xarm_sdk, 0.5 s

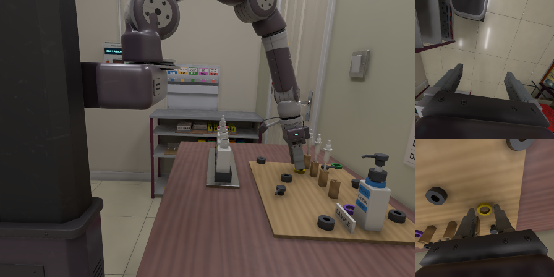R 222 -619 38, -3 -25 -97, 99 -10 0, 42. L 443 245 273, 0 0 -100, 0 100 0, 94. Base. Camera -554 -312 310, 97 -2 -25, -1 -100 4
right.set_servo_cartesian([222.1, -618.5, 37.9, -179.8, 14.8, 84.3])
right.set_gripper_position(379)
left.set_servo_cartesian([442.6, 244.7, 273.0, 180.0, -0.1, 180.0])
left.set_gripper_position(850)
base.move(0.0, 0.0, 0.0)

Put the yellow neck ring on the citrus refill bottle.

right.set_servo_cartesian([221.7, -618.5, 23.4, -179.8, 15.0, 84.4])
left.set_servo_cartesian([442.5, 245.0, 272.9, 180.0, -0.1, 180.0])
